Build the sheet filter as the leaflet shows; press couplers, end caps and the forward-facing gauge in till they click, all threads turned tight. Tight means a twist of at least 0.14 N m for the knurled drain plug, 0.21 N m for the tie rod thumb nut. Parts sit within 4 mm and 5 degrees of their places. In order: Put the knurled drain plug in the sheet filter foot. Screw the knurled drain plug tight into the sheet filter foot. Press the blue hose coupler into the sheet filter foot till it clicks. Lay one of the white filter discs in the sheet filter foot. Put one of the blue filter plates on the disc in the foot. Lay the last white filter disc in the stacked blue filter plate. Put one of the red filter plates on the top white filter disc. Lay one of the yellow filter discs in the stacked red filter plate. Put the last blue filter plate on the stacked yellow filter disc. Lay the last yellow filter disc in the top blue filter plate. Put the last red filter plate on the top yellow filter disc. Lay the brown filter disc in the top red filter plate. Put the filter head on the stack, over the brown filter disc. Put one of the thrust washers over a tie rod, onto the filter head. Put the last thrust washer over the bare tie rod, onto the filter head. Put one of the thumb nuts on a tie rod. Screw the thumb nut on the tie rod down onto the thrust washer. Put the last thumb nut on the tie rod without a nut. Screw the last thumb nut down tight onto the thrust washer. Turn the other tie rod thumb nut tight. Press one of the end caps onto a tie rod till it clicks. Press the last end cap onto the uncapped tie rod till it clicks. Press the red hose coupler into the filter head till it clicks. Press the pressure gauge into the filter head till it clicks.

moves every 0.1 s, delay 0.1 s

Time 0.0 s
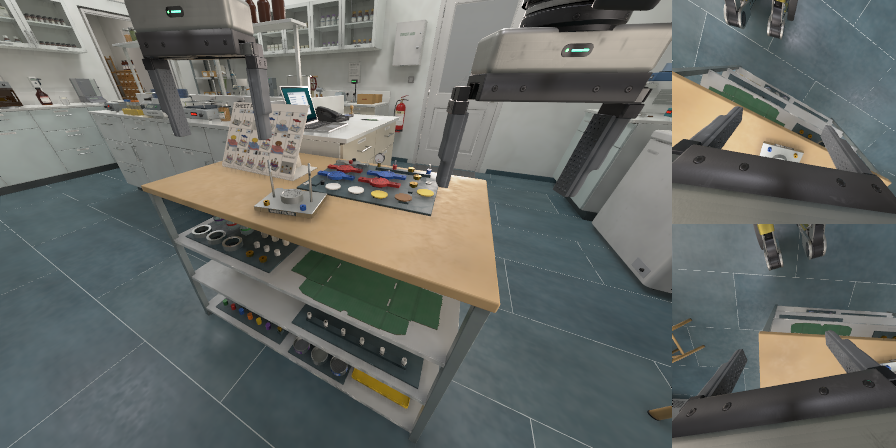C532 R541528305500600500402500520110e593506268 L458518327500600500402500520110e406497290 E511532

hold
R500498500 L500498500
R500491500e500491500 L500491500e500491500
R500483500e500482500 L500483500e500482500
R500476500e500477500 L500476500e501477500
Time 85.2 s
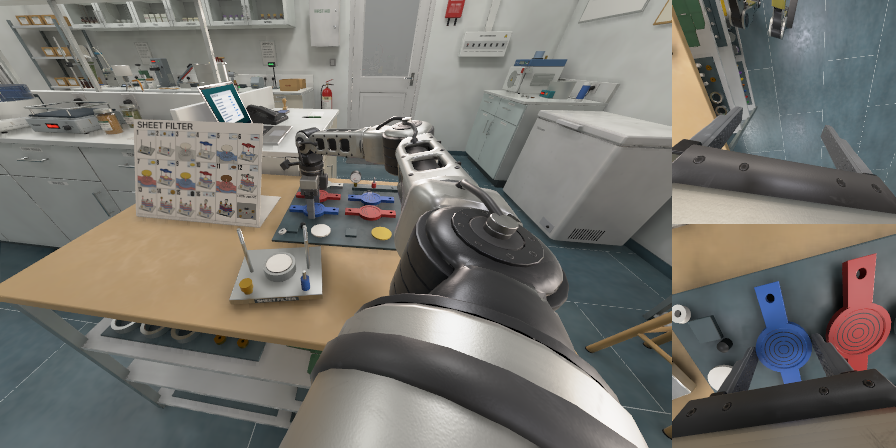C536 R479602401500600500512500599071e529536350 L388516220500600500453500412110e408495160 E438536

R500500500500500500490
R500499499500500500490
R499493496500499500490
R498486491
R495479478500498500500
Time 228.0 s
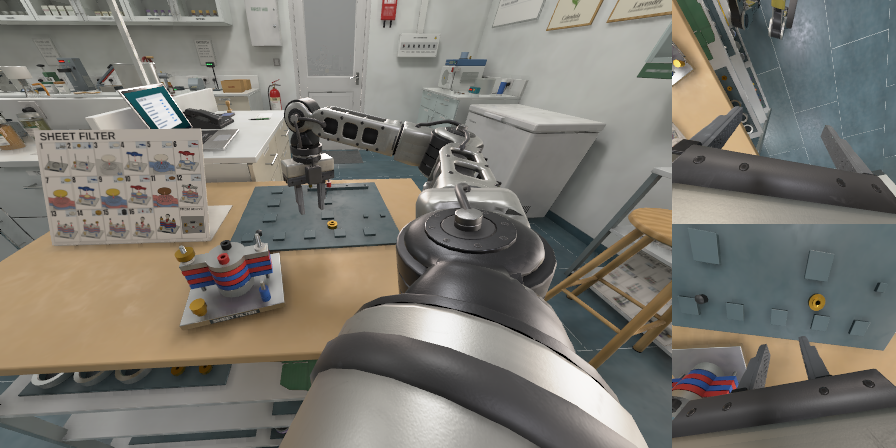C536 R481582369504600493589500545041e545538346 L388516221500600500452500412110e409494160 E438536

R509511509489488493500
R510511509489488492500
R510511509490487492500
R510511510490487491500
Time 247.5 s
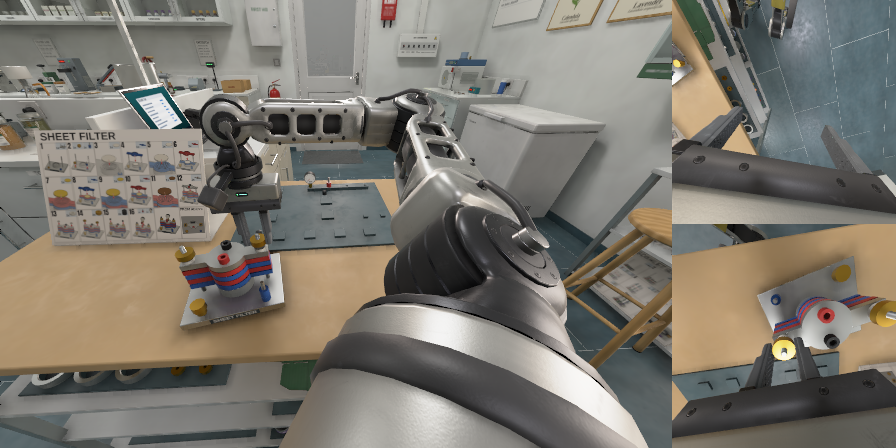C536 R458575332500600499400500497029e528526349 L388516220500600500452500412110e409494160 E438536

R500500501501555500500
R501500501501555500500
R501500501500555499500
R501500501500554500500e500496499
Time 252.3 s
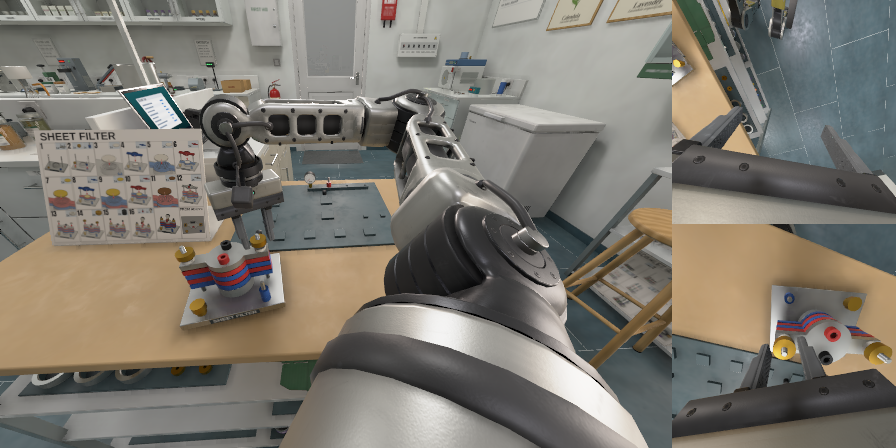C536 R458576332500600500422500437037e528526349 L388516220500600500452500412110e409494160 E438536

R500500500500445500500
R500500500500449500500
R500500500500468500500
hold
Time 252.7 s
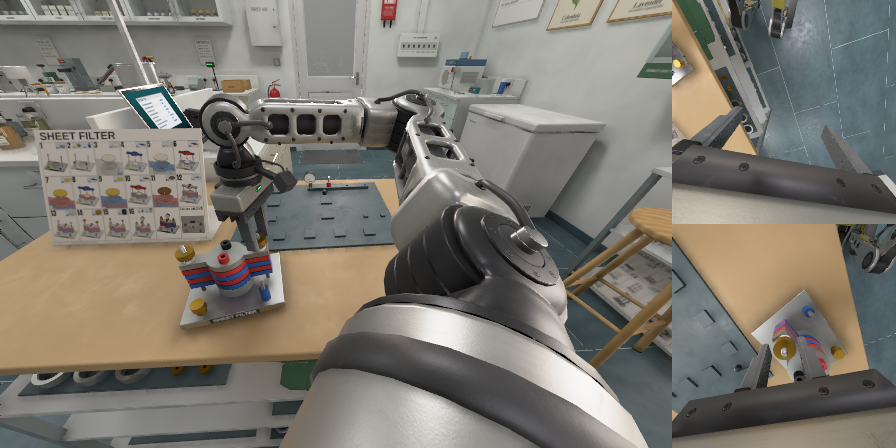C536 R458575332500600500490500400037e528526349 L388516220500600500452500412110e409494160 E438536

R500500500500498500500
hold
hold
R500500500500523500463
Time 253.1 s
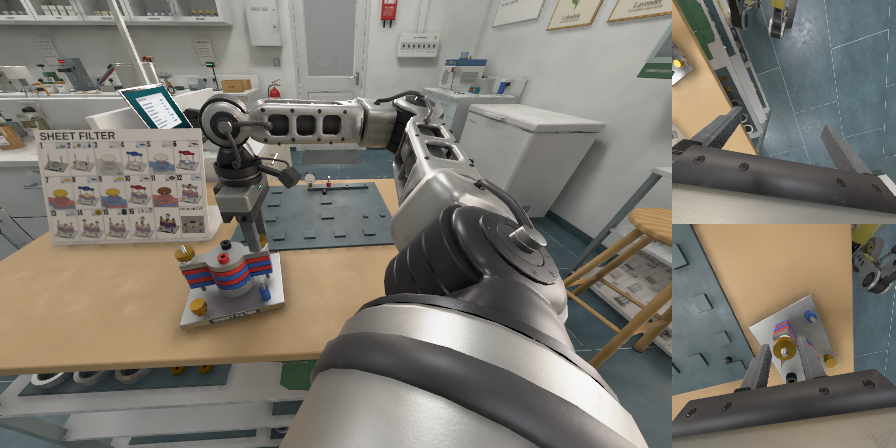C536 R458575332500600500501500400037e528527349 L388516221500600500452500412110e409494160 E438536

R500500500500546500500e499495499
R500500501500554500500
R500500501500555500500
R500500501500555500500
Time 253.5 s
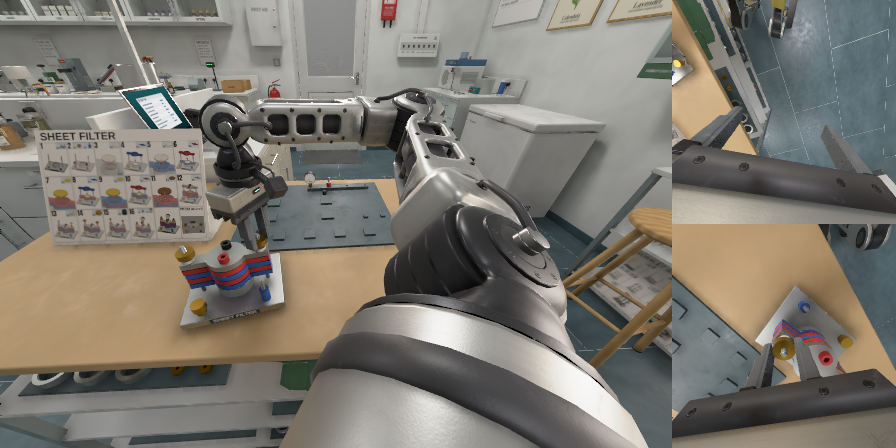C536 R458576332500600500451500413029e528526349 L388516221500600500452500412110e409494160 E438536

R500500501500555500500
R500500501500555500500e500496499
R500500501500555500500
R500500501500555500500
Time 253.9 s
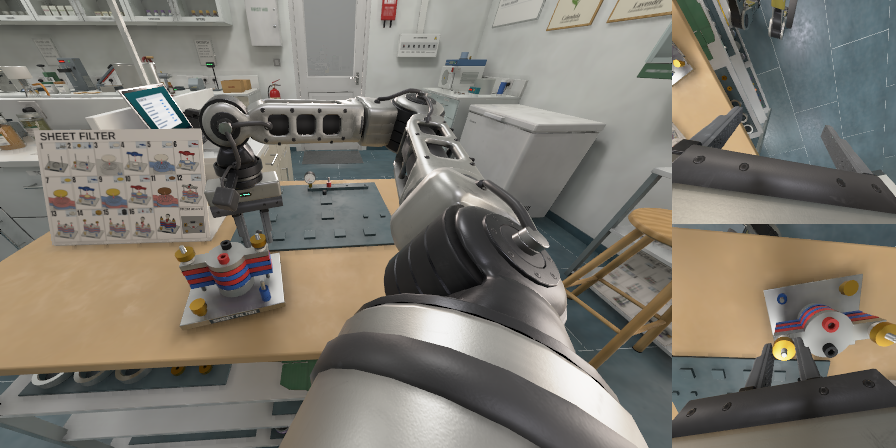C536 R458576332500600499403500476029e528525349 L388516221500600500452500412110e409494160 E438536

R500500501500555500500
R500500501500555500500
R501500501500555499500e501498500
R501500501500555499500
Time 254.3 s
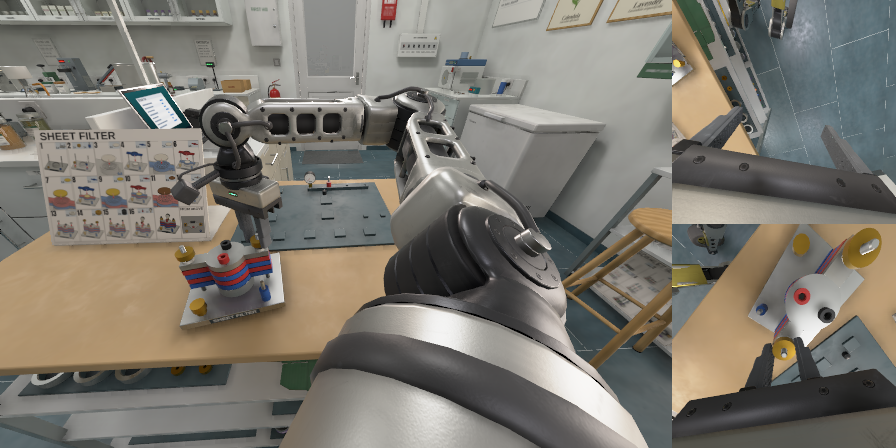C536 R458576332500600499416500554029e528525349 L388516220500600500452500412110e409494160 E438536

R501500501500555499500
R501500501500555499500e499496499
R501500501500554499500
R501500501500554499500
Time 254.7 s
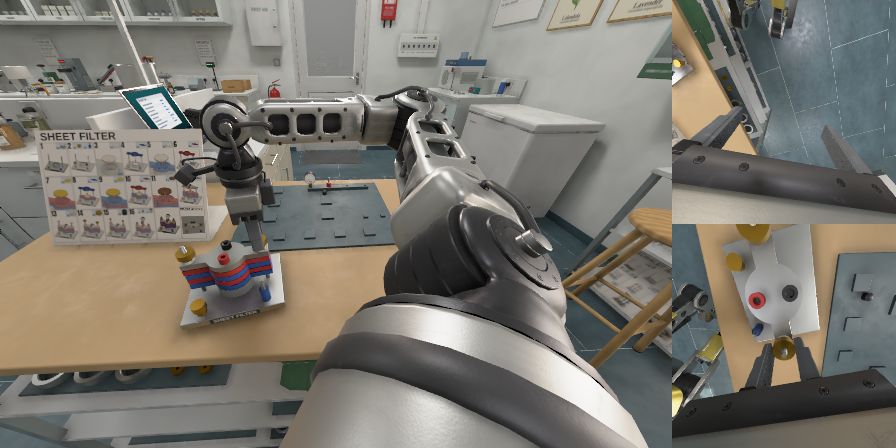C536 R458576332500600500482500598029e528524349 L388516220500600500452500412110e409494160 E438536

R501500501500555499500
R501500501500555500500
R501500500500555500500e501496499
R501500500500555499500
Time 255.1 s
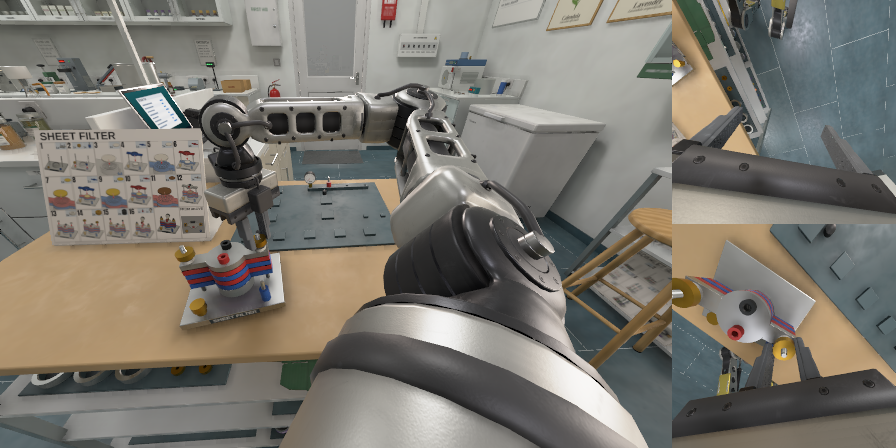C536 R458576332500600500559500581029e528524349 L388516220500600500452500412110e409494160 E438536

R501500500500555499500
R501500500500555500500
R501500500500555500500
R500500500500555500500e500495499
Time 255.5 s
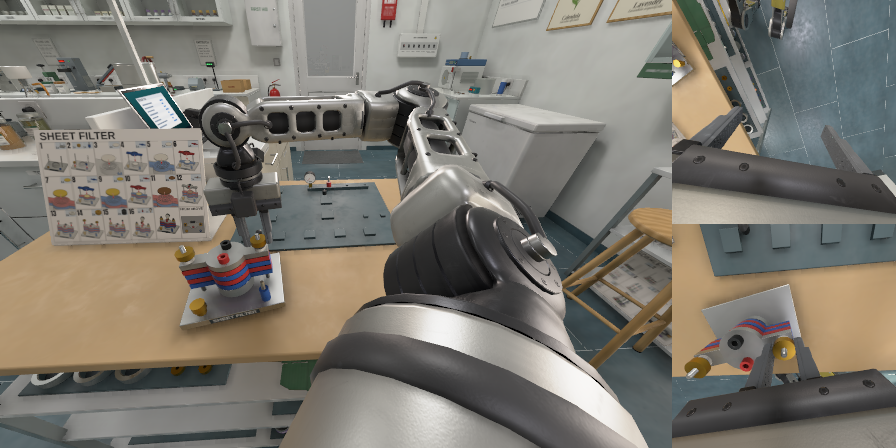C536 R458576332500600500599500513029e529523349 L388516220500600500452500412110e409494160 E438536

R500500500500555500500
R500500500500554500500
R500500500500551500500
R500500500500532500500
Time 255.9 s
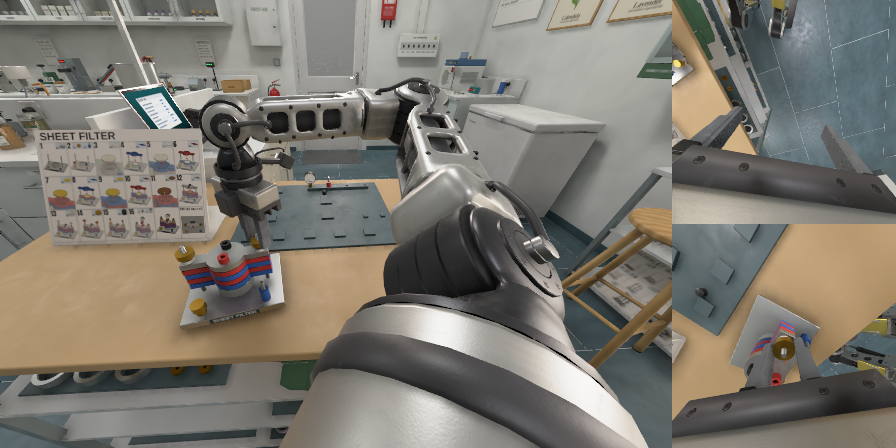C536 R458576332500600500577500437029e528522348 L388516221500600500452500412110e409494160 E438536

R500500500500512500500
hold
hold
R500500500500477500510
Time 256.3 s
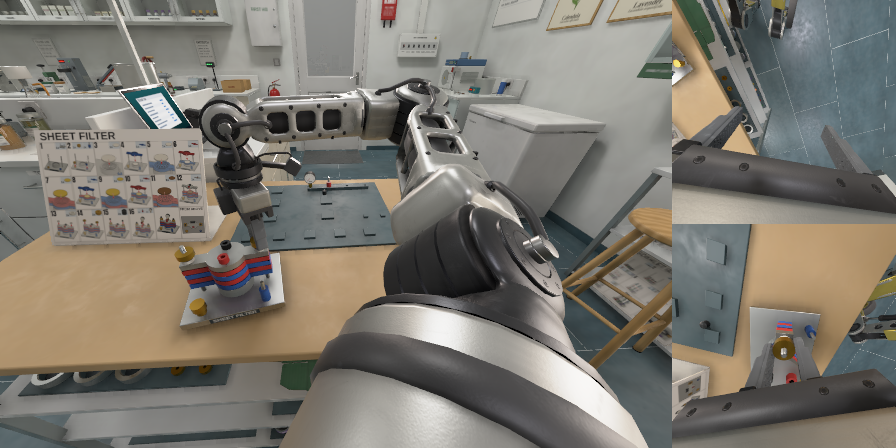C536 R458576332500600500556500417029e528522349 L388516221500600500452500412110e409494160 E438536

R500500500500455500508e500500500
R500500500500446500500
R500500500500445500500
R500500500500445500500
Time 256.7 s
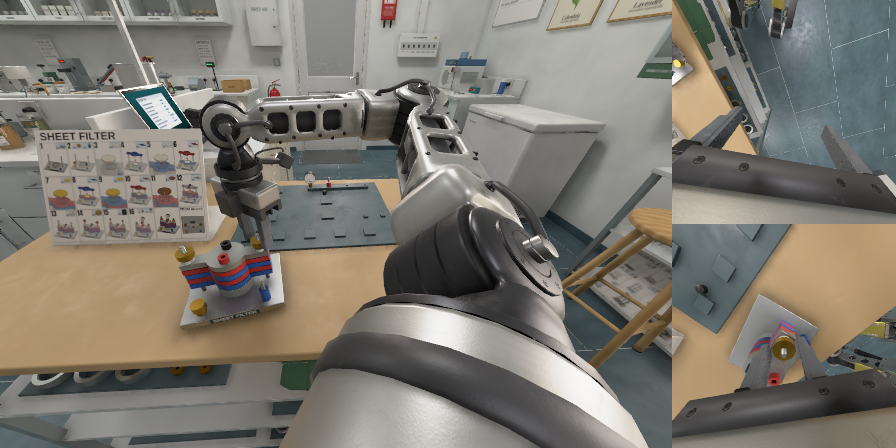C536 R458576332500600500590500457037e528523349 L388516221500600500452500412110e409494160 E438536

R500500500500446500500e500500500
R500500500500446500500
R500500500500445500500
R500500501500445500500
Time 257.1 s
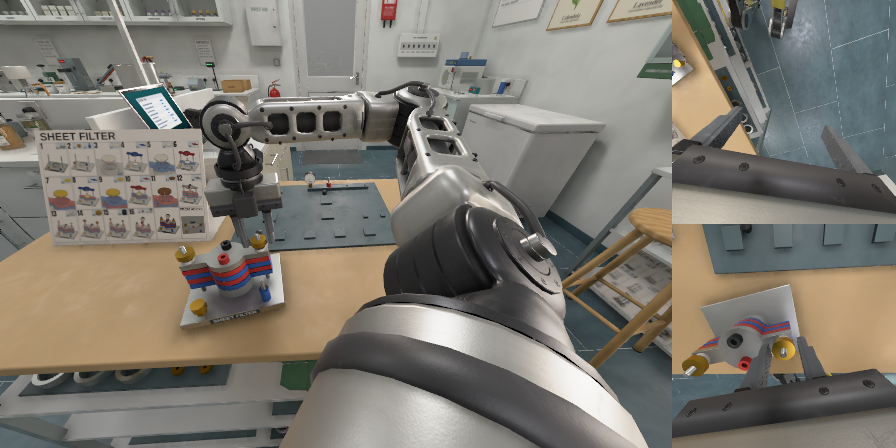C536 R458576332500600500594500535037e528523349 L388516221500600500452500412110e409494160 E438536

R500500500500445500500e500500500
R500500500500445500500
R500500500500445500500
R500500500500446500500
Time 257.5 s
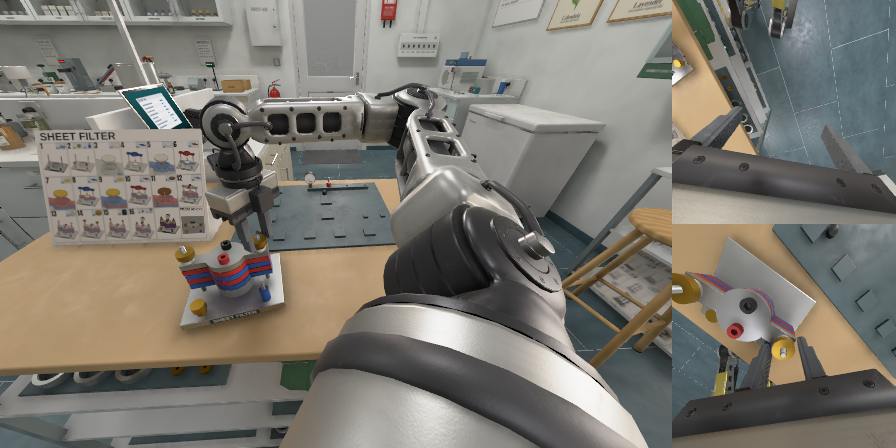C536 R458576332500600500538500592037e528524349 L388516220500600500452500412110e409494160 E438536

R500500500500446500500e500500500
R500500500500445500500
R500499500500445500500
R500500500500445500500
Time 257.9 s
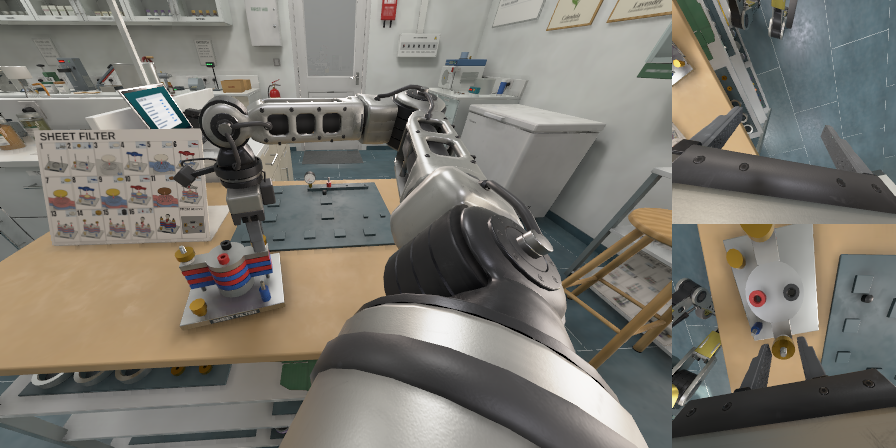C536 R458576332500600500459500591037e528525349 L388516220500600500452500412110e409494160 E438536

R500500500500445500500e501499500
R500500500500445500500
R500500500500445500500
R500501500500446500500
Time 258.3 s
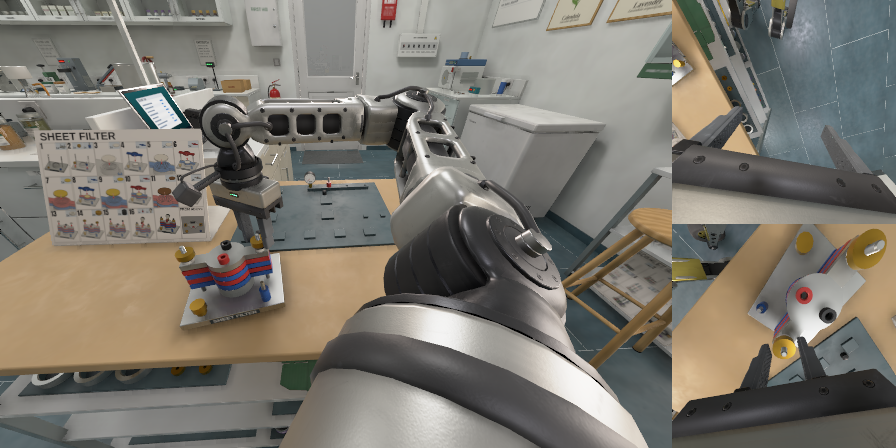C536 R458576332500600500406500533037e528525349 L388516221500600500452500412110e409494160 E438536

R500500500500446500500
R500500500500445500500e501500500
R500500500500445500500
R500500500500445500500
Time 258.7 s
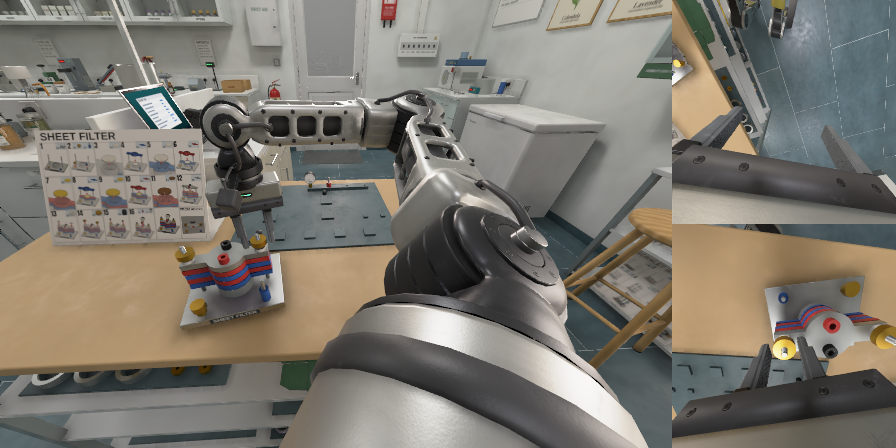C536 R458576332500600500411500454037e528526349 L388516221500600500452500412110e409494160 E438536

R500500500500446499500
R500500500500446499500e499498500
R500500500500449500500
R500500500500467500500
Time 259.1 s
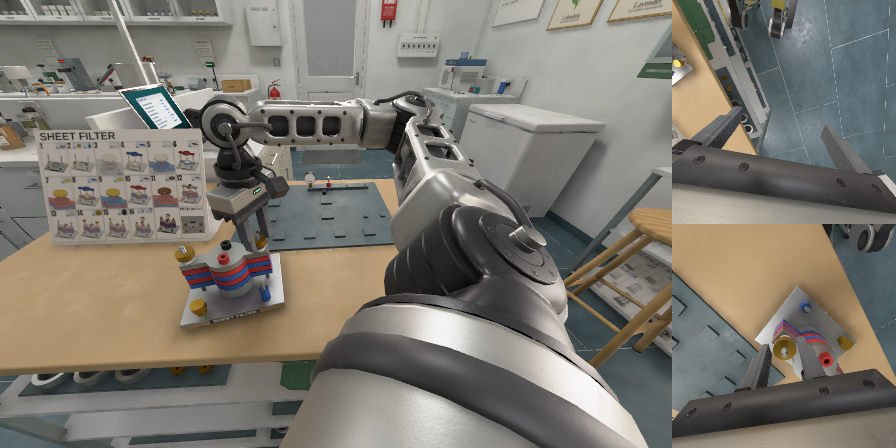C536 R458576332500600500472500404037e528526349 L388516220500600500452500412110e409494160 E438536

R500500500500488500500
hold
hold
R500500500500523500463
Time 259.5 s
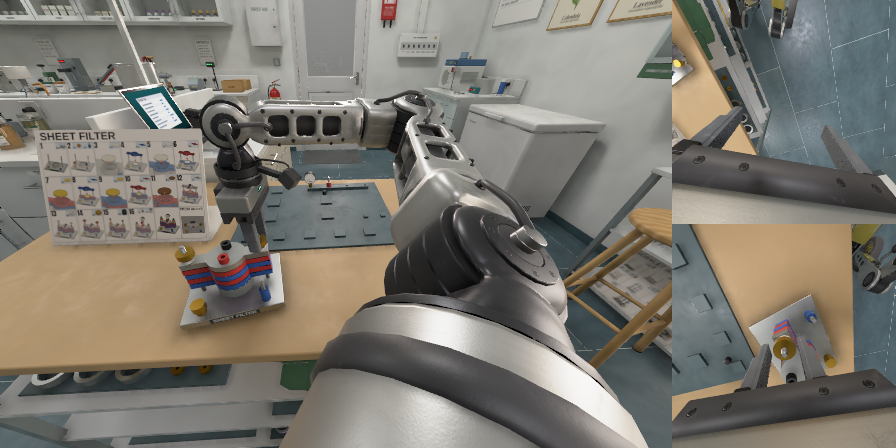C536 R458576332500600500501500400037e528527349 L388516221500600500452500412110e409494160 E438536

R500500500500545500500
R500500500500554500500e502498500
R500500501500555500500
R500500501500555500500
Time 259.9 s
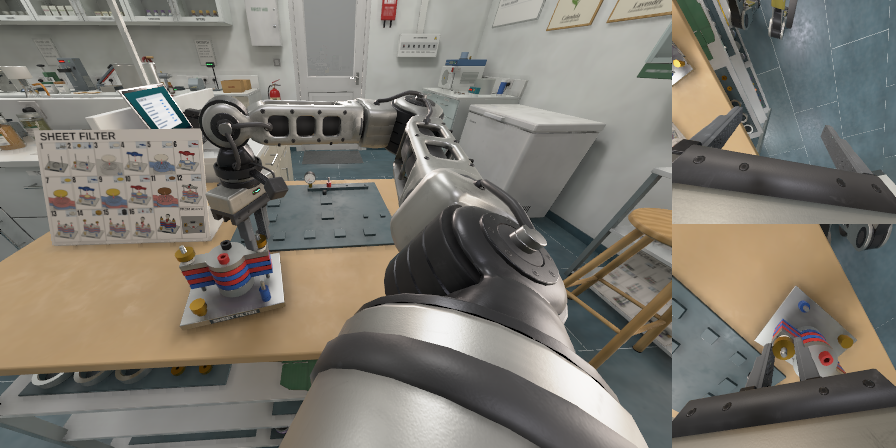C536 R458576332500600500450500413028e528526349 L388516221500600500452500412110e409494160 E438536

R500500501500555500500
R500500501500555500500e501495499
R500500501500555500500
R500500501500555500500
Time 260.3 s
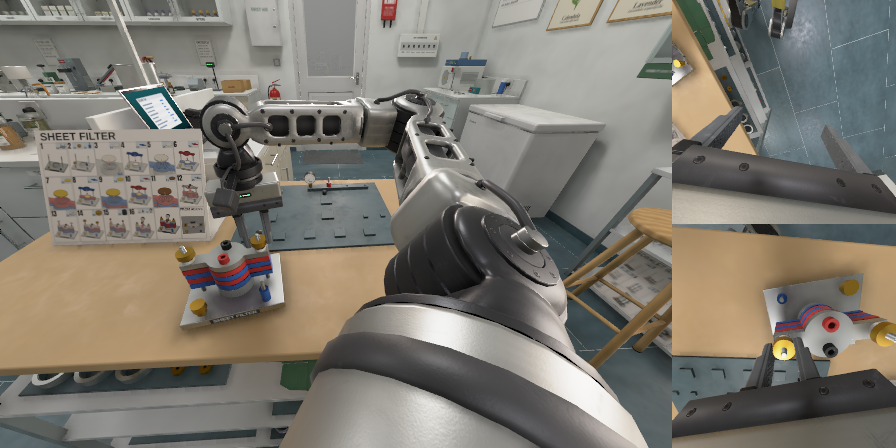C536 R458576332500600500403500476028e528526349 L388516221500600500452500412110e409494160 E438536

R500500501500555500500
R500500501500555500500
R500500501500555500500
R500500501500555500500e501495499
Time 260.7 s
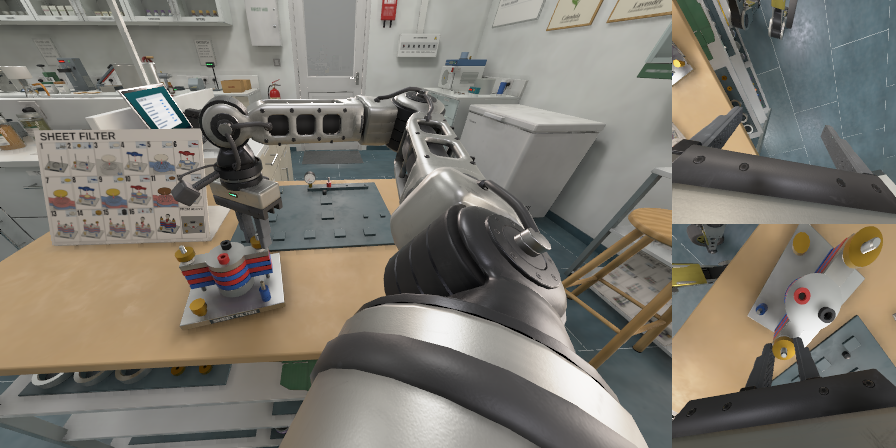C536 R458576332500600500416500555028e528525349 L388516220500600500452500412110e409494160 E438536

R500500501500555500500
R500500501500555500500
R500500501500554500500
R500500501500554500500
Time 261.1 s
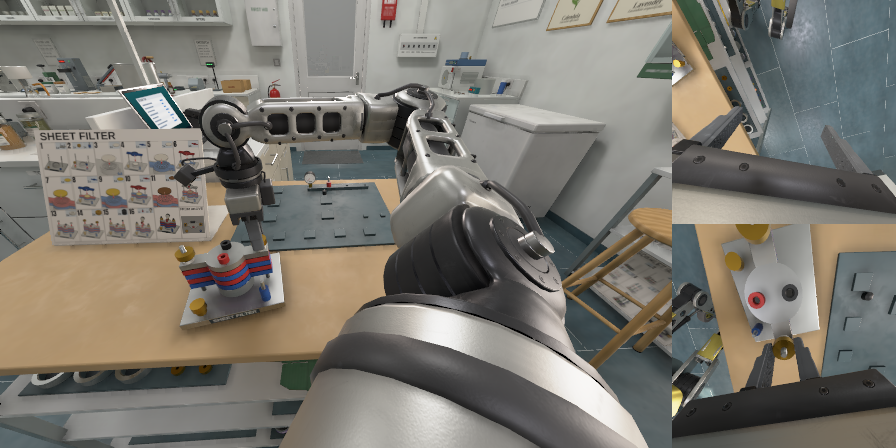C536 R458576332500600500482500598028e528524349 L388516220500600500452500412110e409494160 E438536

R500500501500555500500
R500500501500555500500e500495499
R500500501500555500500
R500500501500555500500
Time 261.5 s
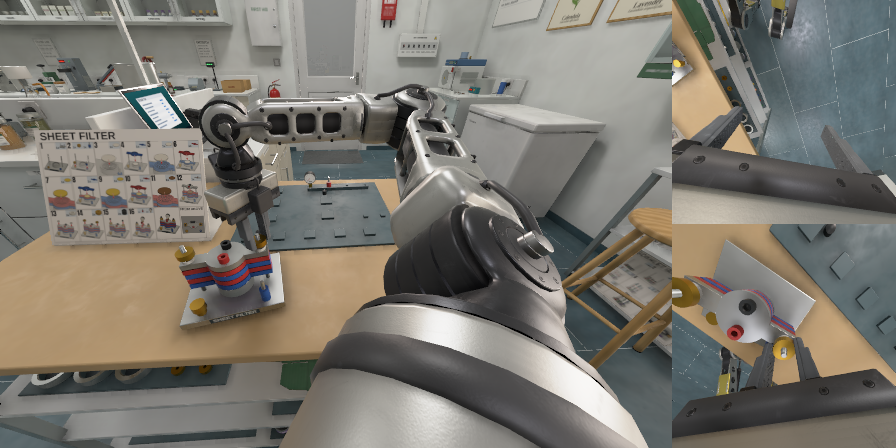C536 R458576332500600500559500581028e528524349 L388516221500600500452500412110e409494160 E438536

R500500501500555500500
R500500501500555500500
R500500501500555500500e500496499
R500500501500555500500
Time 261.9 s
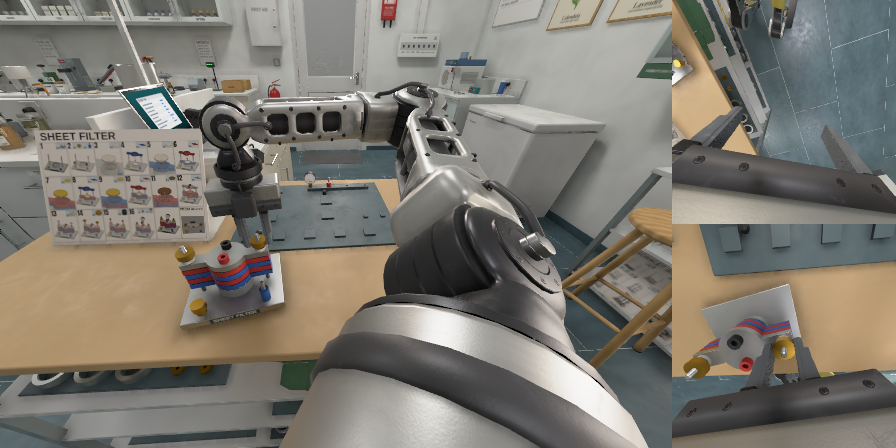C536 R458576332500600500599500513028e528523349 L388516221500600500452500412110e409494160 E438536

R500500501500555500500
R500500501500555500500
R500500501500551500500
R500500501500532500500
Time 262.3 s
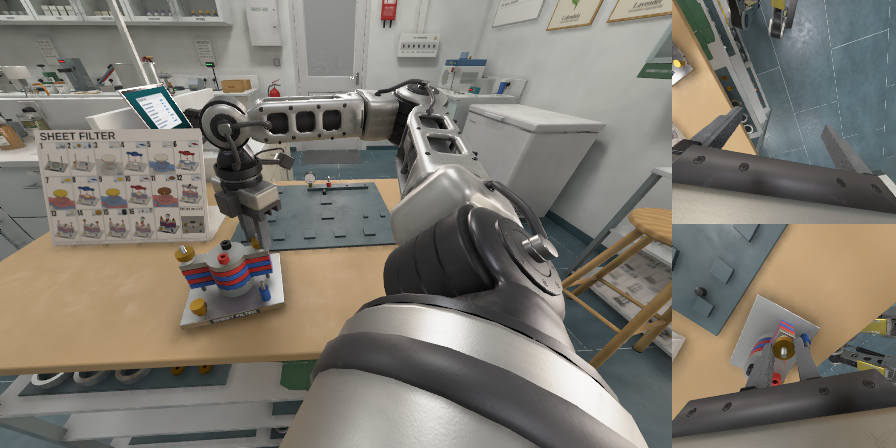C536 R458576332500600500577500437028e528523349 L388516220500600500452500412110e409494160 E438536

R500500501500512500500
hold
hold
R500500501500477500510e500496499
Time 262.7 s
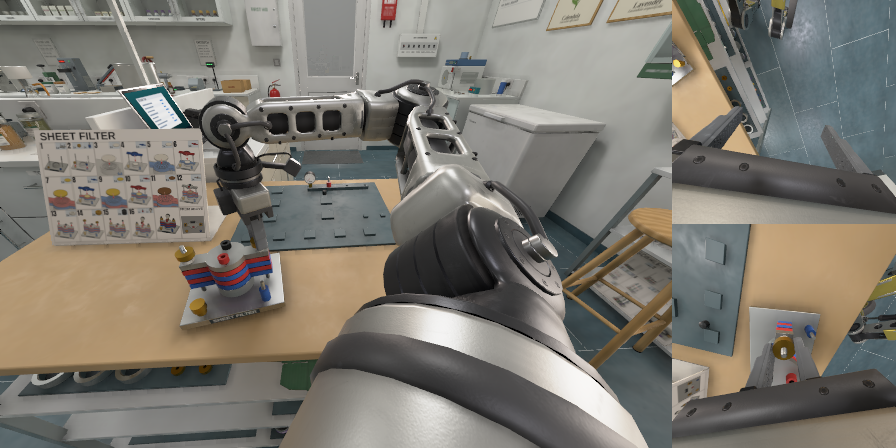C536 R458576332500600500556500417028e528523349 L388516221500600500452500412110e409494160 E438536

R500500501500455500509
R500500500500445500500
R501500500500445500500
R500500500500445500500
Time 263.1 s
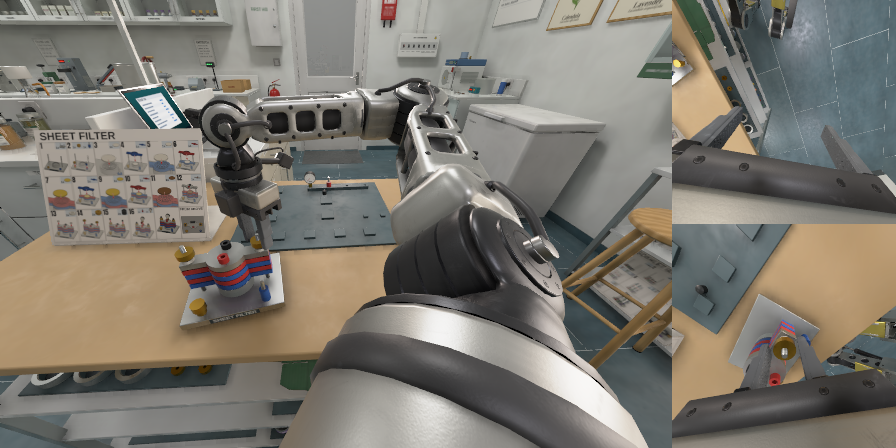C536 R458576332500600500590500457037e528522349 L388516220500600500452500412110e409494160 E438536

R500500500500445500500e500500500
R500500500500445500500
R500500499500445500500
R500501500500446500500
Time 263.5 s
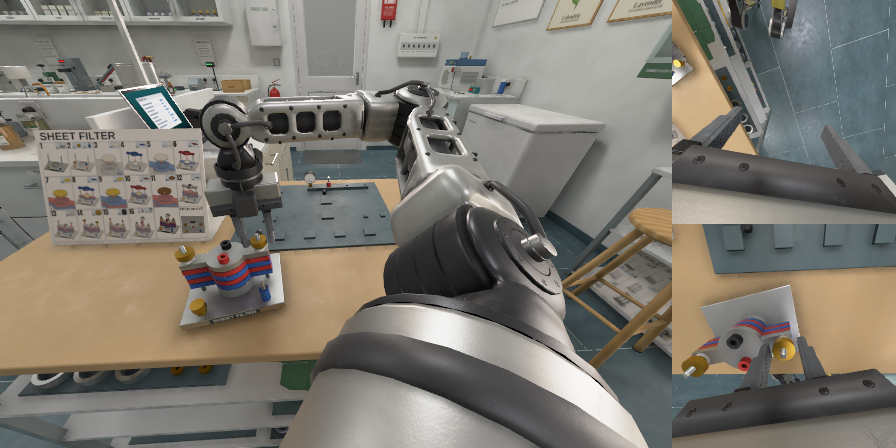C536 R458576332500600500593500536037e528523349 L388516221500600500452500412110e409494160 E438536

R500500500500446500500e500500500
R500500500500445500500
R500500500500445500500
R500500500500445500500
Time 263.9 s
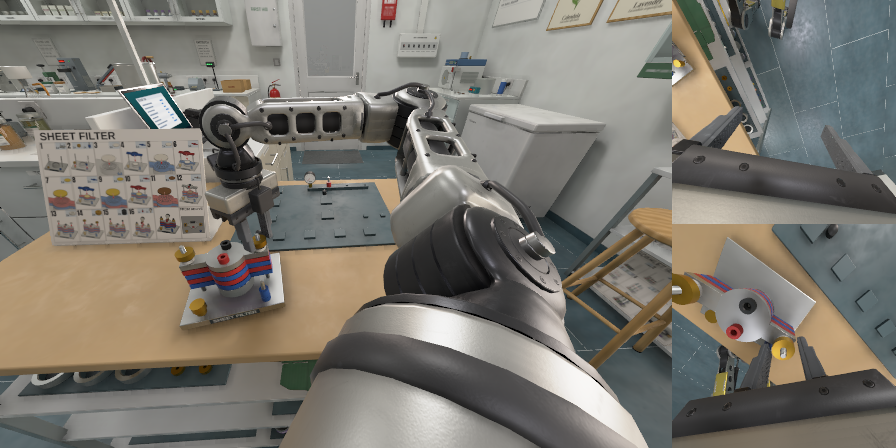C536 R458576332500600500538500592037e528524349 L388516221500600500452500412110e409494160 E438536

R500500500500445500500e501500500
R500500500500446500500
R500500500500446500500
R500500500500445500500
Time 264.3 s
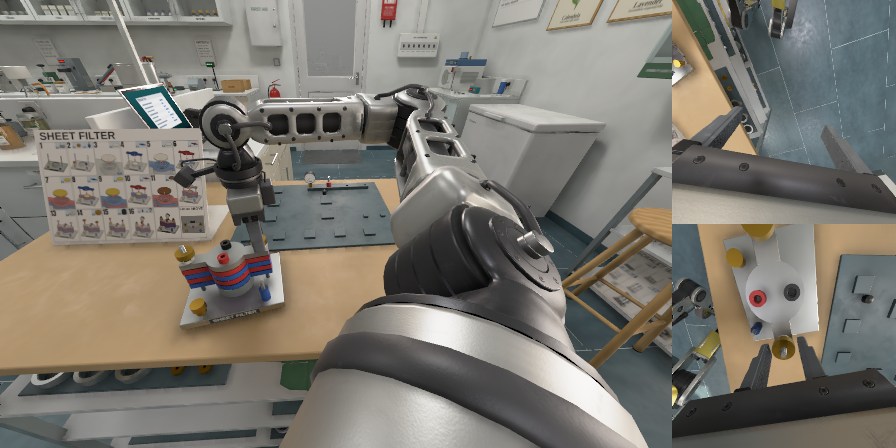C536 R458576332500600500459500591037e528524349 L388516220500600500452500412110e409494160 E438536

R500500500500445500500e500500500
R500500500500445500500
R500500500500445500500
R500500500500446500500
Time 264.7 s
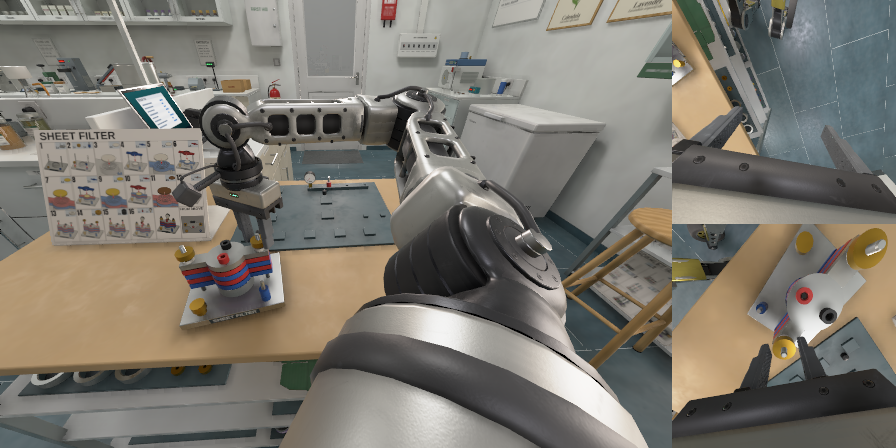C536 R458576332500600500406500533037e528525349 L388516221500600500452500412110e409494160 E438536

R500500500500446500500e500500500
R500500500500445500500
R500500500500445500500
R500500500500445499500
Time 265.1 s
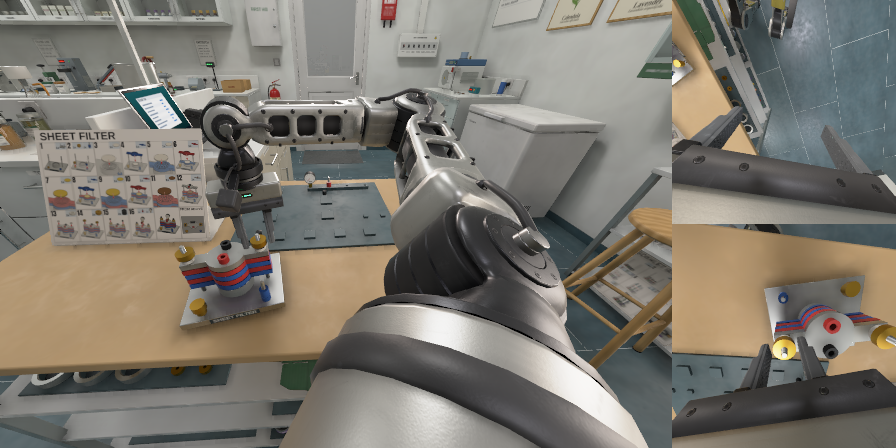C536 R458576332500600500411500454037e528526349 L388516221500600500452500412110e409494160 E438536

R500500500500445499500e499499500
R500500500500446500500
R500500500500449500500
R500500500500468500500
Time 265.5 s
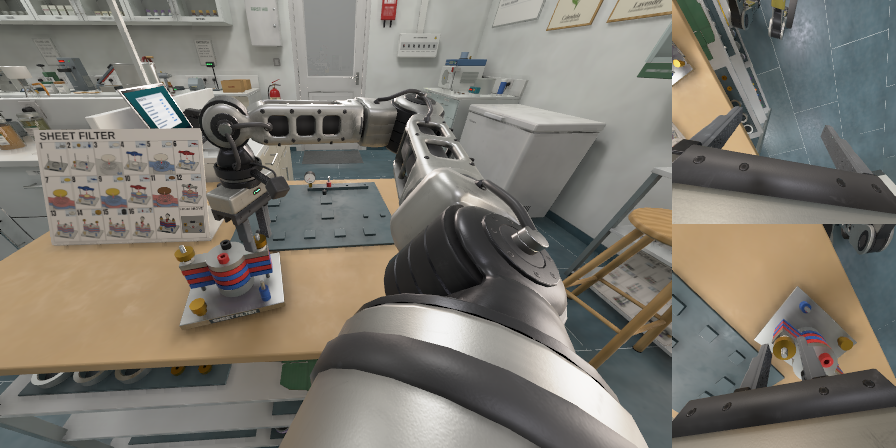C536 R458576332500600500472500404037e528526349 L388516220500600500452500412110e409494160 E438536

R500500500500488500500
hold
hold
R500500500500523500463
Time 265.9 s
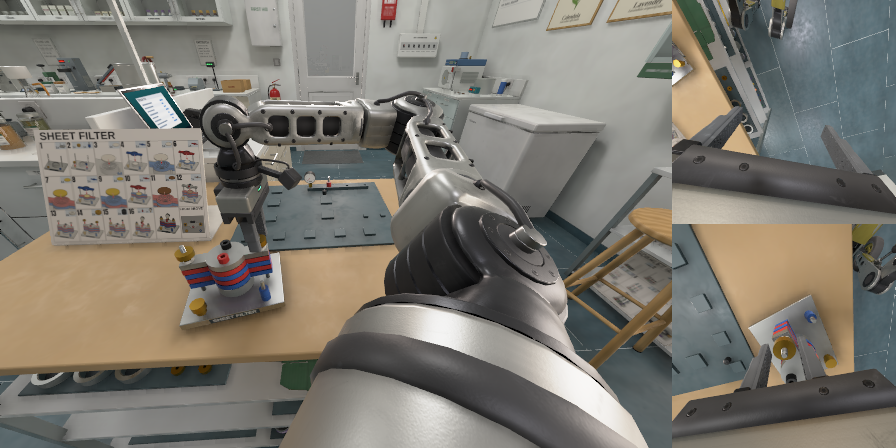C536 R458576332500600500501500400037e528527349 L388516220500600500452500412110e409494160 E438536

R500500500500546500500e500495499
R500500500500554500500
R500500501500555500500
R500500501500555500500
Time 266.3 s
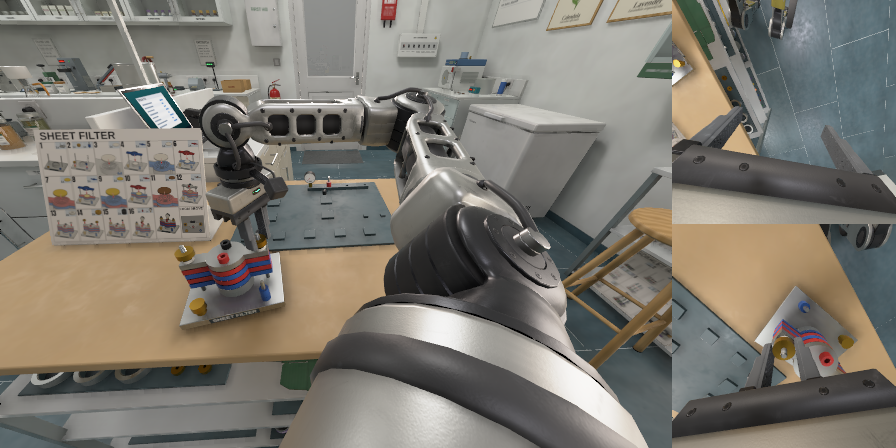C536 R458576332500600500450500413029e528525349 L388516221500600500452500412110e409494160 E438536

R500500501500555500500
R500500501500555500500e501498500
R500500501500555500500
R500500501500555500500
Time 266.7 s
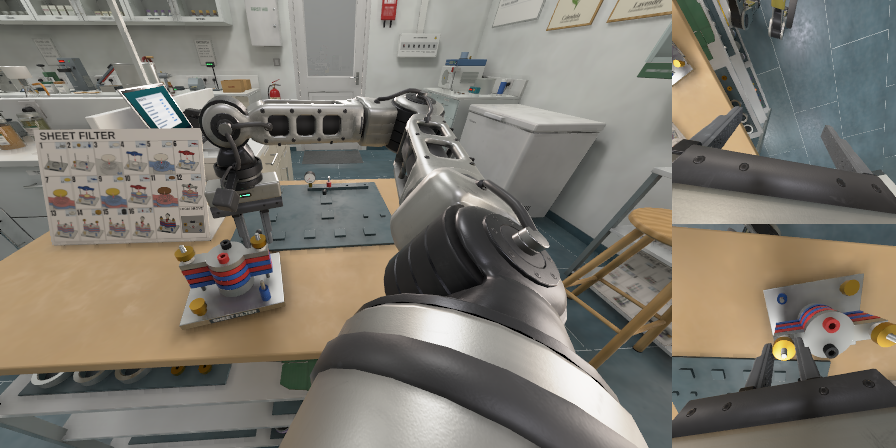C536 R458576332500600500403500477029e528526349 L388516221500600500452500412110e409494160 E438536

R500500501500555500500
R500500501500555500500e500496499
R501500501500555500500
R501500501500555500500
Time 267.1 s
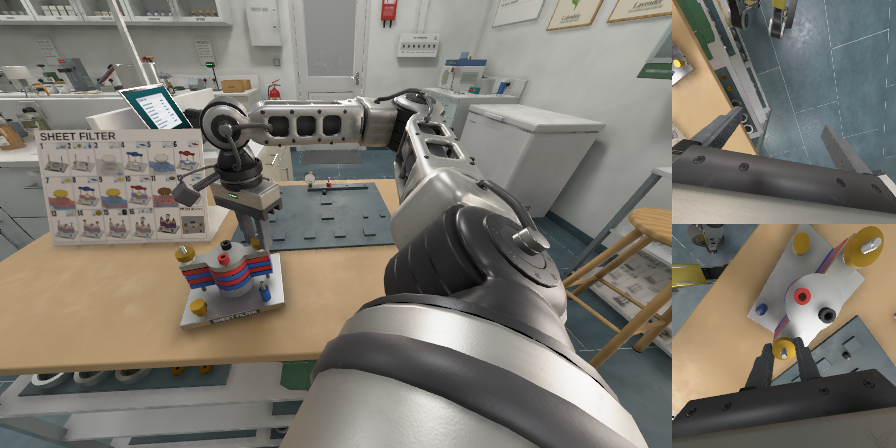C536 R458576332500600500416500555029e528525349 L388516220500600500452500412110e409494160 E438536

R501500501500554499500
R501500501500554499500
R501500501500555500500e500496499
R501500501500555500500
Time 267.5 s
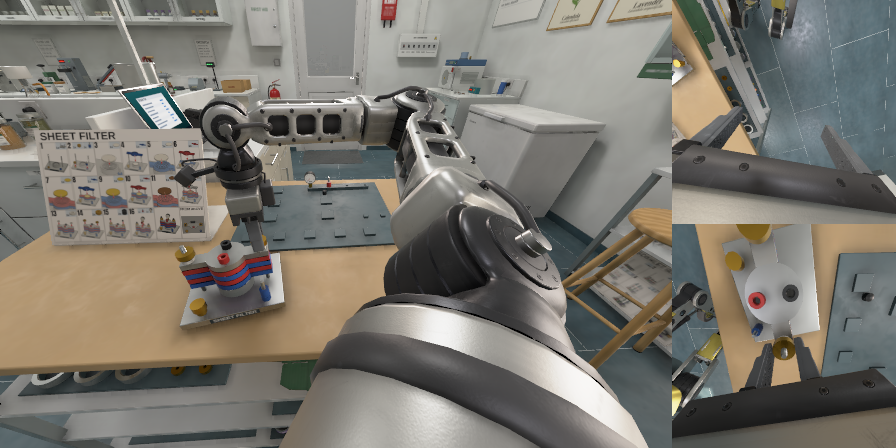C536 R458576332500600500481500598029e528525349 L388516220500600500452500412110e409494160 E438536

R501500501500555500500
R501500501500555499500
R501500500500555499500
R501500500500555500500e501496499
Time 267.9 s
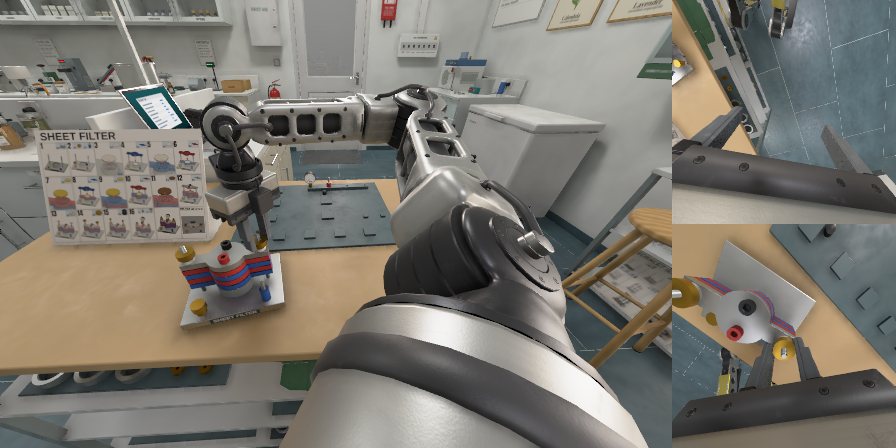C536 R458576332500600500567500574029e528524349 L388516221500600500452500412110e409494160 E438536

R501500500500555500500
R501500500500555500500
R501500500500555500500
R500500500500554500500e499496499
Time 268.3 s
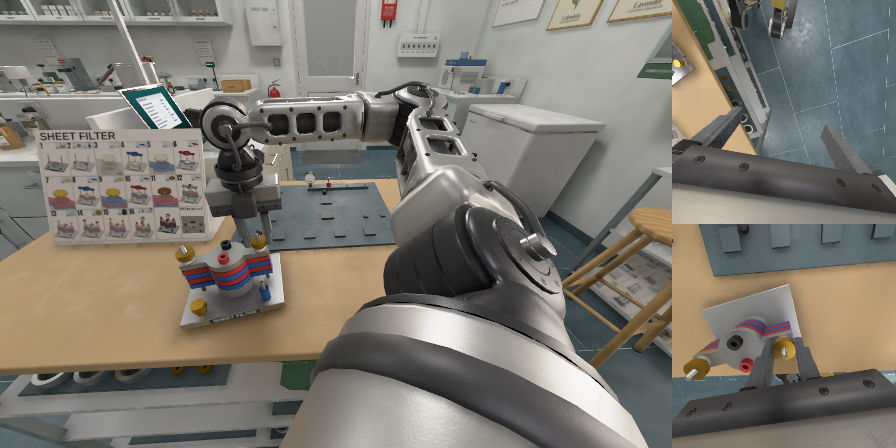C536 R458576332500600500599500512029e528523349 L388516220500600500452500412110e409494160 E438536

R500500500500554500500
R500500500500555500500
R500500500500551500500
R500500500500532500500
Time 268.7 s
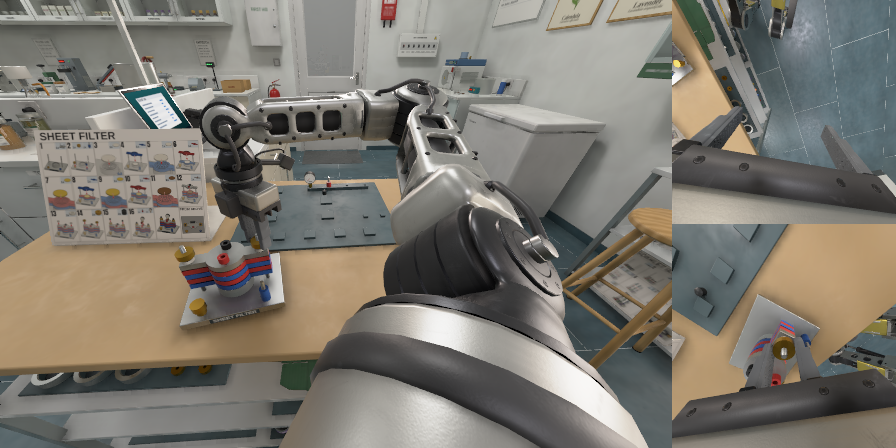C536 R458576332500600500577500437029e528522349 L388516220500600500452500412110e409494160 E438536

R500500500500512500500
hold
hold
R500500500500478500510
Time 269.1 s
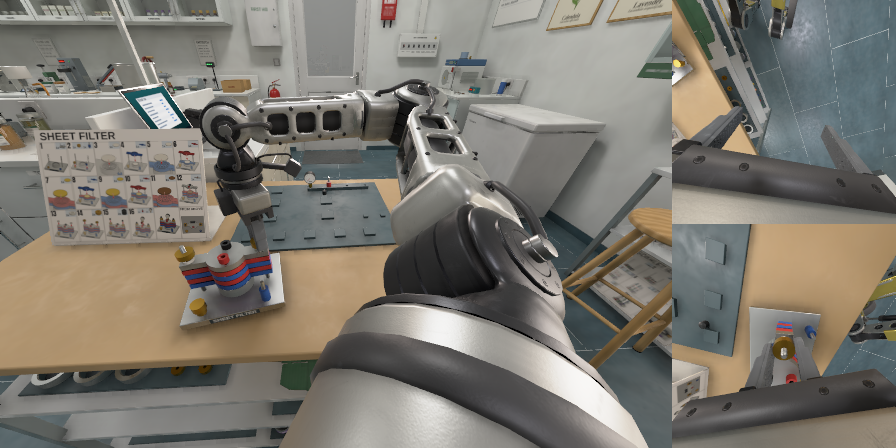C536 R458576332500600500556500417029e528523349 L388516221500600500452500412110e409494160 E438536

R500500500500456500508e500499500
R500500500500448500500
R500500500500447500500
R500500500500447500500
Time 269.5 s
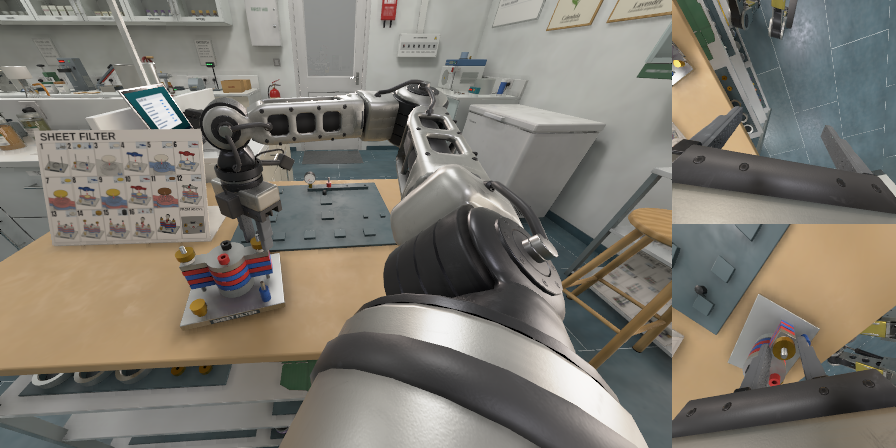C536 R458577332500600500589500455037e528523349 L388516221500600500452500412110e409494160 E438536

R500500500500447500500e500501500
R500500500500447500500
R500500500500447500500
R500500501500447500500e500500500
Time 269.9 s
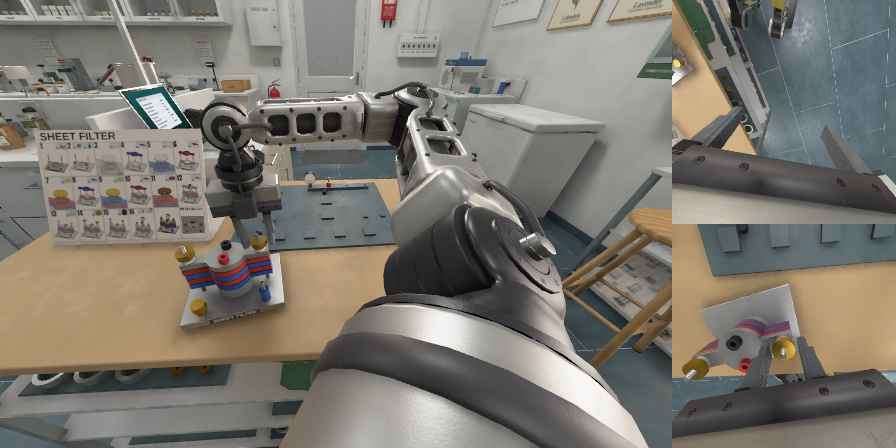C536 R458576332500600500595500532037e528524349 L388516220500600500452500412110e409494160 E438536

R500500500500447500500
R500500500500447500500
R500500500500447500500
R500500500500447500500e500500500
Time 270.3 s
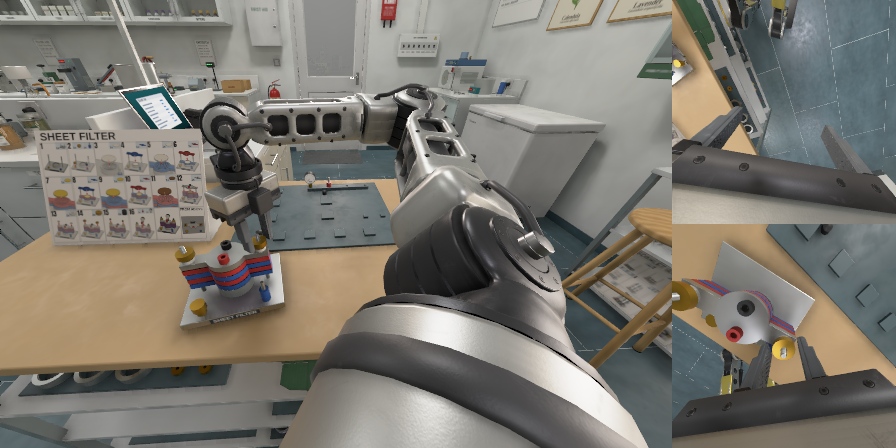C536 R458577332500600500544500590037e528524349 L388516221500600500452500412110e409494160 E438536

R500500500500447500500
R500500500500447500500
R500500500500447500500
R500500500500447500500e501500500
